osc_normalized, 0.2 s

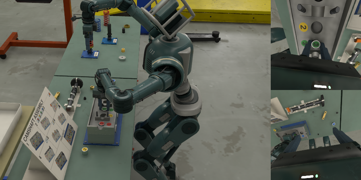R 466 -45 372, 0 0 -100, 0 -100 0, 110. L 363 196 108, 0 0 -100, 98 -18 0, 32. Base. Camera 154 1717 1229, 2 -84 -55, -100 -4 2

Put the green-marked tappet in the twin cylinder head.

[0.000, 0.000, 0.000, 0.000, 0.000, 0.000, -1.00, 0.000, 0.000, -0.001, 0.000, 0.000, 0.000, 0.18, 0.000, 0.000, 0.000]
